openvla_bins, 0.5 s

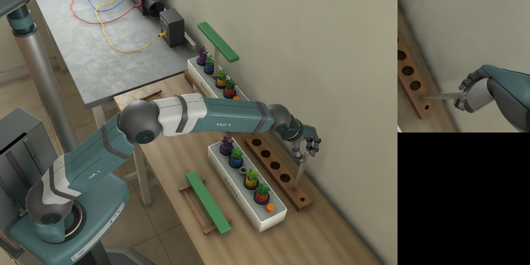R 325 69 1174, 24 81 54, 75 -51 43, 24, tips 15 28 124, 21 66 125, 4 68 125. Base. Camera 1154, 0 -65 -76

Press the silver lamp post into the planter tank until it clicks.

128 134 135 128 128 128 61 128 128 128 128 128 128 128 128 128 128 128 128
